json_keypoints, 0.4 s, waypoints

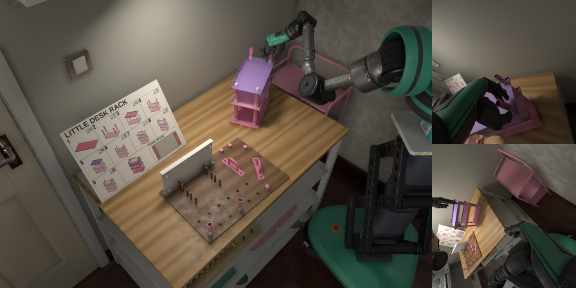R 306 -51 255, -49 86 -13, 64 26 -72, 96, tips 15 -12 123, 21 106 124, 4 106 125, -13 107 122, -28 104 102. L 504 492 235, -1 9 -100, -22 -97 -8, 25, tips 15 -26 124, 24 -66 125, 6 -66 126, -10 -41 60, -22 -40 54. Base. Camera -848 728 1152, 68 0 -74, 0 -100 -1
{"right": {"points": [364.8, -154.0, 270.2, 268.6, -65.6, 296.6, 343.1, -35.7, 212.8], "thumb": [15.0, -12.1, 123.1], "index": [21.1, 105.7, 124.2], "middle": [4.0, 106.3, 125.3], "ring": [-12.5, 106.7, 121.6], "little": [-28.1, 104.4, 102.2]}, "left": {"points": [505.3, 480.9, 354.4, 499.2, 469.9, 232.9, 509.2, 513.3, 236.7], "thumb": [15.2, -26.4, 124.0], "index": [24.1, -66.0, 125.3], "middle": [5.7, -66.1, 125.8], "ring": [-9.7, -41.4, 59.9], "little": [-22.2, -39.7, 54.3]}, "base": [0.0, 0.0, 0.000]}

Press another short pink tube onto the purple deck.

{"right": {"points": [364.7, -154.0, 270.2, 268.5, -65.6, 296.6, 343.0, -35.7, 212.8], "thumb": [14.9, -12.0, 123.1]}, "left": {"points": [486.5, 487.9, 393.3, 479.9, 474.9, 271.7, 490.8, 522.4, 275.9], "thumb": [15.2, -25.2, 124.0], "index": [24.1, -69.0, 125.3], "middle": [6.7, -69.1, 124.8], "ring": [-9.8, -40.6, 65.0], "little": [-21.3, -39.2, 59.3]}, "base": [-0.1, 0.1, 0.000]}
